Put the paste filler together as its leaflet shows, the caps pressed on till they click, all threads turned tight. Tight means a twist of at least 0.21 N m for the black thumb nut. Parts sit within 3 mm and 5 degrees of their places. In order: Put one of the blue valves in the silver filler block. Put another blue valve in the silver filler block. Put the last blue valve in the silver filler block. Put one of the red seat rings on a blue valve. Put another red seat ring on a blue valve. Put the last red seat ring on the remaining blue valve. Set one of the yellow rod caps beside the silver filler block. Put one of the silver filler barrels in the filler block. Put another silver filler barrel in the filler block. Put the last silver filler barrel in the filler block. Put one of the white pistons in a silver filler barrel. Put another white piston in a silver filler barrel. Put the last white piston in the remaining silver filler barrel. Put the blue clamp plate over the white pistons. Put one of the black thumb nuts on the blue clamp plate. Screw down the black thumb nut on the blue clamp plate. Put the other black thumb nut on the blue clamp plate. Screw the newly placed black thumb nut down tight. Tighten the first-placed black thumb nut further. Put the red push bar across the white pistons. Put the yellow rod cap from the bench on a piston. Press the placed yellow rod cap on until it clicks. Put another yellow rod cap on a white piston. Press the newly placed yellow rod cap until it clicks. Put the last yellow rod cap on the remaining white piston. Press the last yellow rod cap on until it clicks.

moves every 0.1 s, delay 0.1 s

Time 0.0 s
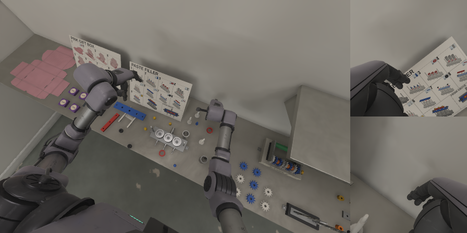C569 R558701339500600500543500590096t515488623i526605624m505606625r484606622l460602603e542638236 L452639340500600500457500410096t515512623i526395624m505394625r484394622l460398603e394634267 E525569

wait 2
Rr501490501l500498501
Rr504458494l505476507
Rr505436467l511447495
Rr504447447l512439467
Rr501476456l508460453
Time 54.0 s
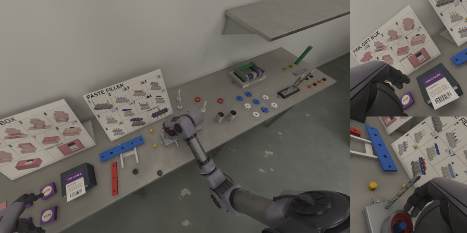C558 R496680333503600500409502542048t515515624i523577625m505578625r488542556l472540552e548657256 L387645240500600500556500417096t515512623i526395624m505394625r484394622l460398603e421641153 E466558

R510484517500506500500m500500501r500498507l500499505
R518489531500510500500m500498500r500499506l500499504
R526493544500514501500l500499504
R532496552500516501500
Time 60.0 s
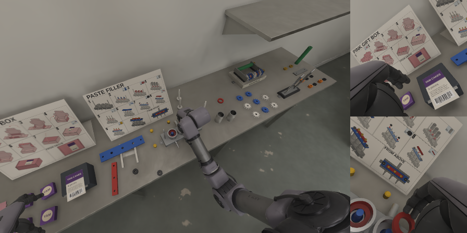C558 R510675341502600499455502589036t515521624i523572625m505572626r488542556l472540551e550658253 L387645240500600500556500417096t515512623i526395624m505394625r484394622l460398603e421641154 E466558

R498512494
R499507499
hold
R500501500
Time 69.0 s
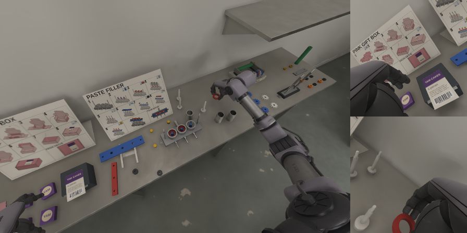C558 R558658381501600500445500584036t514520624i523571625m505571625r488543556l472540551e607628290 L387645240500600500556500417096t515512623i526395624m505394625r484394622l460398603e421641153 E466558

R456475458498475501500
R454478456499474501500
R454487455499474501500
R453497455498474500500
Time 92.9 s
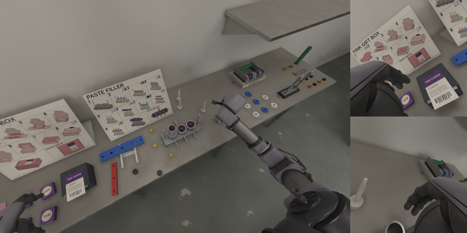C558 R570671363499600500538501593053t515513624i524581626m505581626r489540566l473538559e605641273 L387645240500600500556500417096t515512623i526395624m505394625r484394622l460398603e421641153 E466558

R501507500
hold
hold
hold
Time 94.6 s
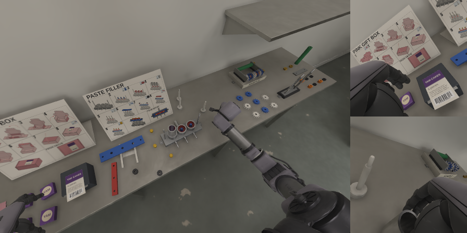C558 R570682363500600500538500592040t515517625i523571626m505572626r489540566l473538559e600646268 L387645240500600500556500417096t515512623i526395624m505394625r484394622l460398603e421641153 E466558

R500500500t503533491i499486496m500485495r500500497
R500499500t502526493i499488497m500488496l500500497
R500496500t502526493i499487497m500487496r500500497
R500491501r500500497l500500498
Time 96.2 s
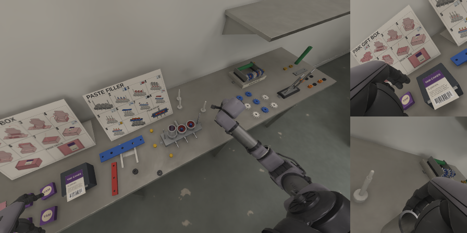C558 R565668355500600502527498596035t514520624i523570625m505571626r488543556l472540551e607643267 L387645240500600500556500417096t515512623i526395624m505394625r484394622l460398603e421641153 E466558

R458485460503476500500
R449487463503473500500
R442488468503471500500
R438491477503471500500
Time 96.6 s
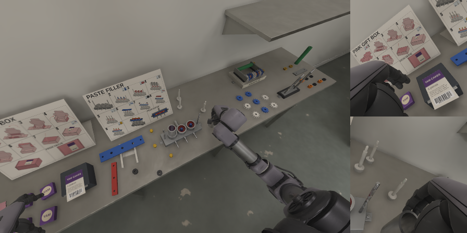C558 R548663341500600506496494600035t514520624i523570625m505571626r488543556l472540551e593654255 L387645240500600500556500417096t515512623i526395624m505394625r484394622l460398603e421641154 E466558

R435493485504471500500
R440496495504474500500
R447499501503478500500
R457501506502483500500
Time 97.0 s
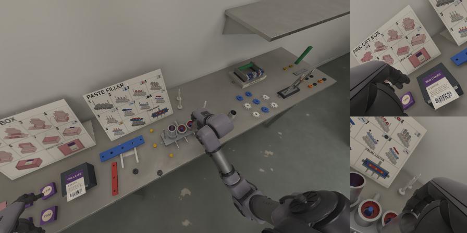C558 R522661336497599511458489590035t514520624i523570625m505571626r488543556l472540551e562660249 L387645240500600500556500417096t515512623i526395624m505394625r484394622l460398603e421641154 E466558

R467503507502487500500
R481506506501492500500
R491509503
R497506501500499500500
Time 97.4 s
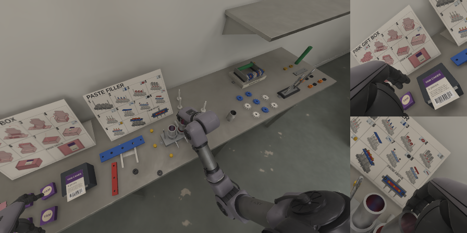C558 R510664339495599512444488582035t514520624i523570625m505571626r488543556l472540551e554659250 L387645240500600500556500417096t515512623i526395624m505394625r484394622l460398603e421641153 E466558

hold
hold
R501499500
R501500500
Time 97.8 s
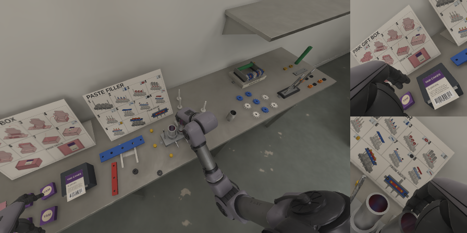C558 R510665339495599512443488581035t514520624i523570625m505571626r488543556l472540551e554659250 L387645240500600500556500417096t515512623i526395624m505394625r484394622l460398603e421641153 E466558

R501502500t505536488
R501504501
R501504501
R501504500
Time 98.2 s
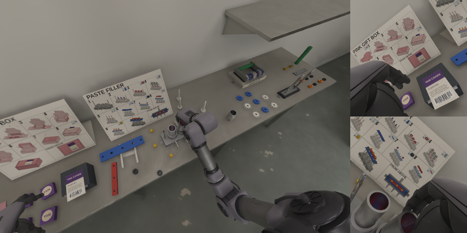C558 R510666339495599512443488582035t515520624i523570625m505571626r488543556l472540551e555660249 L387645240500600500556500417096t515512623i526395624m505394625r484394622l460398603e421641153 E466558

R501503499500500499500
R501502498
R500501499498500499500
R500501501496500498500
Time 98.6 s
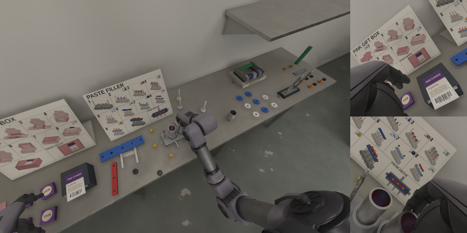C558 R511668338497599510443490582035t515520624i523570625m505571626r488543556l472540551e555660249 L387645240500600500556500417096t515512623i526395624m505394625r484394622l460398603e421641153 E466558

R499501503495500498500
R498503504495500497500
R498504504496500497500
R498504504496500498500
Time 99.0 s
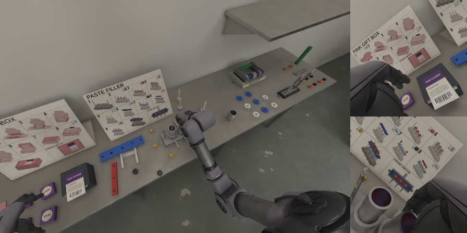C558 R510669339500600503443497582035t515520624i523570625m505571626r488543556l472540551e553659253 L387645240500600500556500417096t515512623i526395624m505394625r484394622l460398603e421641153 E466558

R499503503497500499500
R499502502
hold
hold
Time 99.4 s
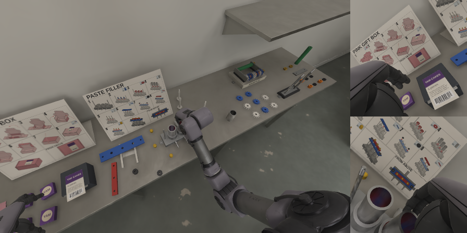C558 R510670340501600501443499582036t515520624i523570625m505571625r488543556l472540551e552658255 L387645240500600500556500417096t515512623i526395624m505394625r484394622l460398603e421641153 E466558

Rt504534488m500483493
R500501500t502517496i499492498m500492497
Rt500499500i500501500m500499500
Rm500501500
Ri500501500
Rt500501500i500501500m500501500
Rt500499500i500501500m500501500
Rt500496500i500505500m500505500r500499501l500500501
Rt500494500i501507500m500509500r500498505l500499504
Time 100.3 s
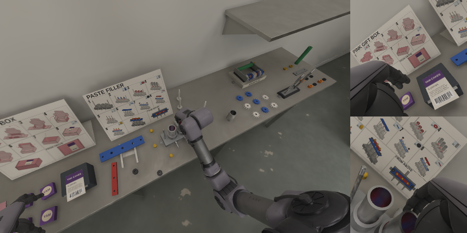C558 R510670340501600501443499582042t515517625i523573626m505574626r488543556l472540551e553658255 L387645240500600500556500417096t515512623i526395624m505394625r484394622l460398603e421641153 E466558

Rt500496500m500506500r500497506
Rt500499500r500497507l500499505
Rt500501500r500499505l500499504
Rr500500504l500499504
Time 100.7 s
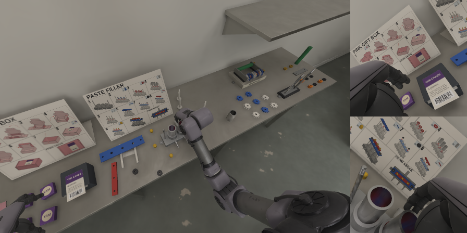C558 R510670340501600501443499582052t515513625i523579626m505580626r489540563l473539556e553658255 L387645240500600500556500417096t515512623i526395624m505394625r484394622l460398603e421641153 E466558

R500494500t500499500i500501500m500501500
R500484500t500499500
R505474502500503500500i500501500r500500501
R514469505500507500500
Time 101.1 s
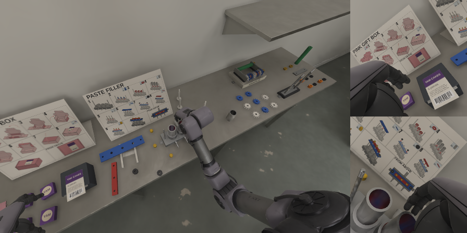C558 R510664340501600502444499583053t515513625i523580626m505581626r489540566l473538559e551658257 L387645240500600500556500417096t515512623i526395624m505394625r484394622l460398603e421641153 E466558

R531472510500514500500
R550481516499523500500
R563491520499530500500
R568498522500532500500
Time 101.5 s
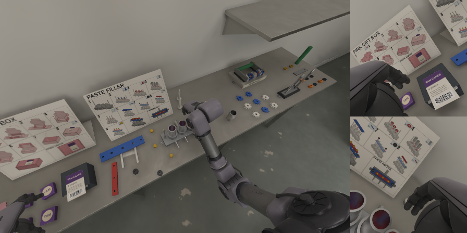C558 R529656346501600501471500596053t515513625i524580626m505581626r489540566l473538559e568656266 L387645240500600500556500417096t515512623i526395624m505394625r484394622l460398603e421641153 E466558

R567503522500533500500
R567507522500533500500
R567511522500533500500
R566513522500532500500
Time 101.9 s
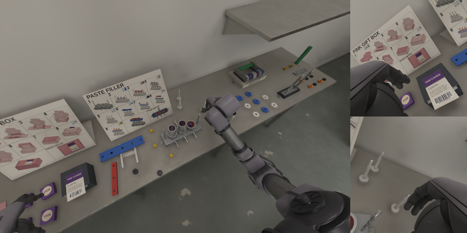C558 R553658354501600500513500599053t515513625i524580626m505581626r489540566l473538559e599645273 L387645240500600500556500417096t515512623i526395624m505394625r484394622l460398603e420641153 E466558

R563515521500531500500
R559516520501528500500
R549517516501524500500
R541517513501520500500
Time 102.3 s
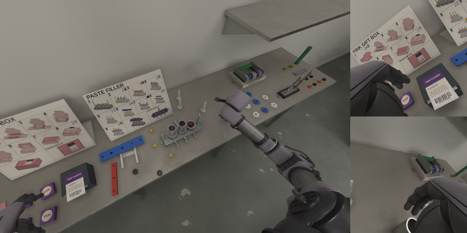C558 R581665364500600500555500583053t515513625i524580626m505581626r489540566l473538559e614633276 L387645240500600500556500417096t515512623i526395624m505394625r484394622l460398603e420641153 E466558

R529516509500515500500
R518515506500509500500
R508512503500504500500
hold
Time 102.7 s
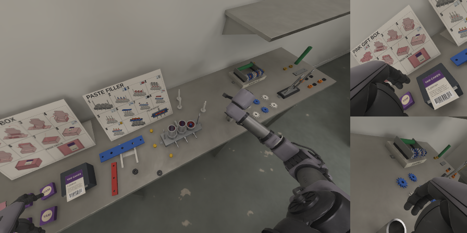C558 R590671367500600500567500574053t515513625i524580626m505581626r489540566l473538559e615632277 L387645240500600500556500417096t515512623i526395624m505394625r484394622l460398603e421641153 E466558

hold
R500501500
R500509500
R500518499
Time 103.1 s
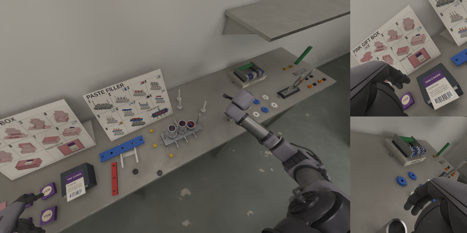C558 R590672367500600500568500574053t515513625i524580626m505581626r489540566l473538559e614633276 L387645240500600500556500417096t515512623i526395624m505394625r484394622l460398603e421641153 E466558

R499521499
R500518500t500502500i500498500m500497500
R500514500t500505500i500495500m500494500
R500511500
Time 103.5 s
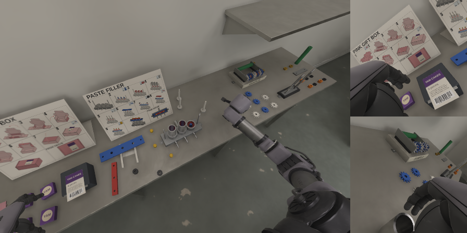C558 R590681367500600500567500574049t515514625i523579626m505578626r489540566l473538559e610638274 L387645240500600500556500417096t515512623i526395624m505394625r484394622l460398603e421641153 E466558

R500506500t500505500i500495500m500494500
Rt500504500i499494500m500494500
Rt500504500m500494500
Rt500499500i499494500m500499500
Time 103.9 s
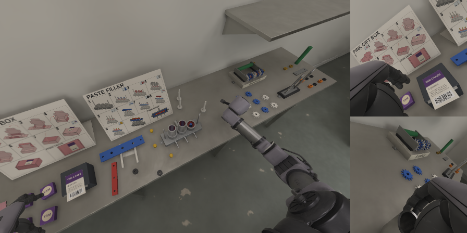C558 R590682367500600500568500574039t515518625i523572626m505572626r489540566l473538559e609639273 L387645240500600500556500417096t515512623i526395624m505394625r484394622l460398603e421641153 E466558

Rt500506499i500497499m500496498
R500501499500501500500t501520495i499491497m500490496r500500498l500500498
Rt503533490i499486496m500485494r500500497
R500499500t502526493i499488497m500488496l500500497
R500496500m500487496r500500497
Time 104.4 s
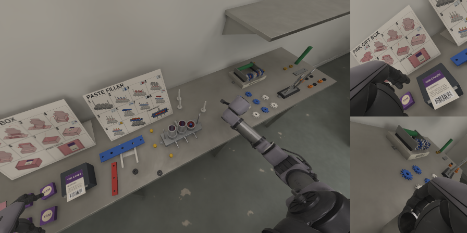C558 R590682367500600500568500573036t515520624i523571625m505571625r489540564l473538557e609639273 L387645240500600500556500417096t515512623i526395624m505394625r484394622l460398603e421641153 E466558

R500491500t502525493i499487497r500500497l500500498
R500483501t503529492i499486497m500485495l500500498
R500477501t503532490i499484496m500483494r500500497l500500498
R500482501t504535488i499482495m500482493l500501498
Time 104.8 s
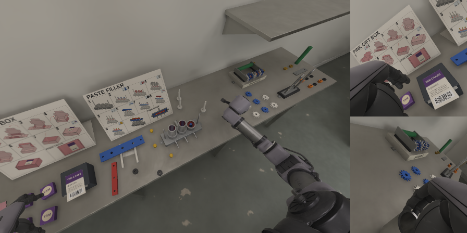C558 R590678367500600500568500573036t515520624i523571625m505571625r489540561l473538555e612636275 L387645240500600500556500417096t515512623i526395624m505394625r484394622l460398603e421641153 E466558

Rr500501497l500501498
Rl500501498
Rr500501498l500501498
R499498500500499500500
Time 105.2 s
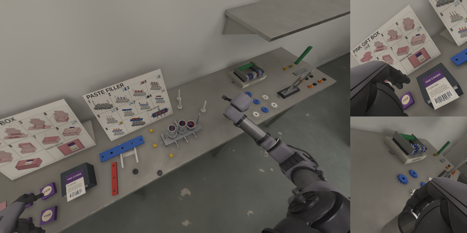C558 R590675367500600500568500573035t515521624i523571625m505571625r488541558l473539552e613635275 L387645240500600500556500417096t515512623i526395624m505394625r484394622l460398603e421641153 E466558

R494493499501495500500
R488487496501490500500r500501499l500501499
R481480494501485500500
R474474492502480500500
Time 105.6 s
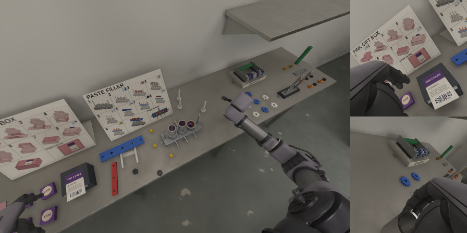C558 R585670365500600501558499582035t515521624i523571625m505571625r488542556l472540551e616632275 L387645240500600500556500417096t515512623i526395624m505394625r484394622l460398603e421641153 E466558

R467468491502475500500
R461465488502470500500
R458464487502467501500
R455464487502466501500
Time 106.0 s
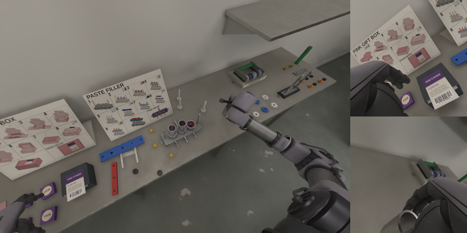C558 R570656360499600505521496598035t515521624i523571625m505571625r488542556l472540551e626620277 L387645240500600500556500417096t515512623i526395624m505394625r484394622l460398603e421641153 E466558

R455466487502466501500
R454470487502466501500e516443520
R456474487502466501500e502480512
R455477487502466501500e484530502
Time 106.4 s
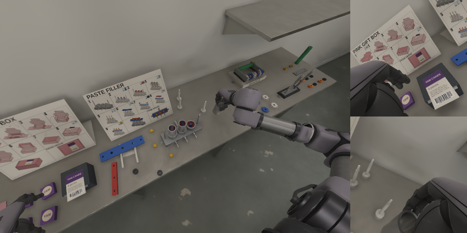C558 R554645355497600507478493597035t515521624i523571625m505571625r488542556l472540551e631602284 L387645240500600500556500417096t515512623i526395624m505394625r484394622l460398603e421641153 E466558

R454482487502466502500
R455490487502467501500
R457504488503467501500
R459520489503469501500
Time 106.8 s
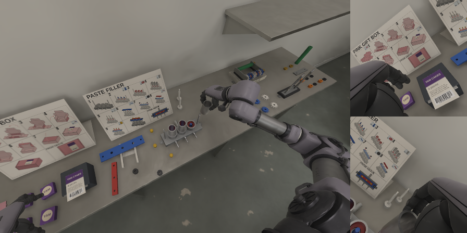C558 R535639350492599507435490575035t515521624i523571625m505571625r488542556l472540551e615628283 L387645240500600500556500417096t515512623i526395624m505394625r484394622l460398603e421641154 E466558

R471536491502478501500
R484544495501488500500
R496542498501495499500
R499534500
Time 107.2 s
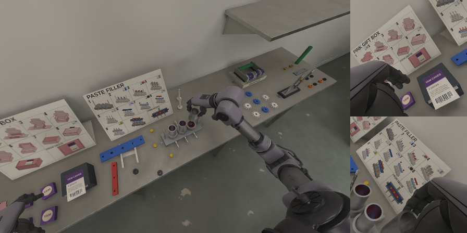C558 R524657346490599507417488554035t515521624i523571625m505571625r488542556l472540551e600643275 L387645240500600500556500417096t515512623i526395624m505394625r484394622l460398603e421641154 E466558

R501524501500500500500
R501516501
R501507500
hold
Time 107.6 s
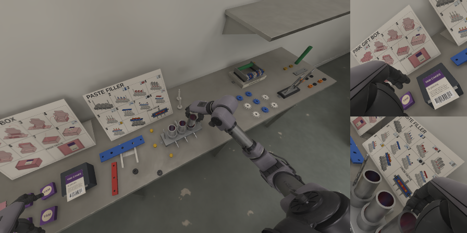C558 R525664346490599507417488554035t515521624i523571625m505571625r488542556l472540551e598646271 L387645240500600500556500417096t515512623i526395624m505394625r484394622l460398603e421641153 E466558

hold
hold
R500500501
R500502501
R500504501
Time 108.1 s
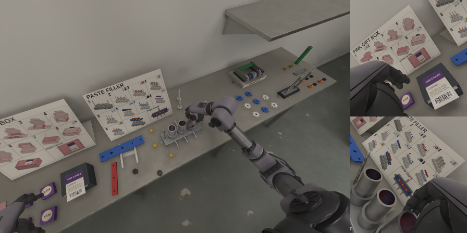C558 R525665346490599507417488554035t515521624i523571625m505571625r488542556l472540551e598646271 L387645240500600500556500417096t515512623i526395624m505394625r484394622l460398603e420641153 E466558

R501504500
R502503499
R502502498
R501501499499500499500
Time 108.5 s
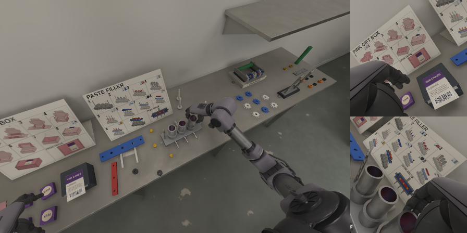C558 R525667346490599506416488554035t515521624i523571625m505571625r488542556l472540551e599646270 L387645240500600500556500417096t515512623i526395624m505394625r484394622l460398603e420641153 E466558

R499501501498500497500
R497502503497500495500
R496503503497500495500
R496503503498500496500
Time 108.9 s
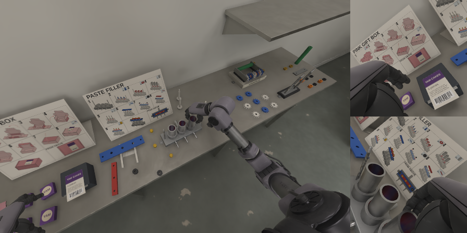C558 R524668347496600502416495554035t515521624i523571625m505571625r488542556l472540551e592649271 L387645240500600500556500417096t515512623i526395624m505394625r484394622l460398603e420641153 E466558

R497503502498500496500
R497504502498500497500
R498502501499500498500
hold
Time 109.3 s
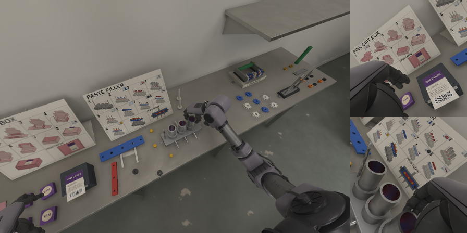C558 R523670347500600500416500554035t515521624i523571625m505571625r488542556l472540551e586650272 L387645240500600500556500417096t515512623i526395624m505394625r484394622l460398603e421641153 E466558

hold
Rt503525493i499487497m500487496
R500500501t501507499i500496499m500496499
Rt500499500i500501500m500501500
hold
Ri500501500m500501500
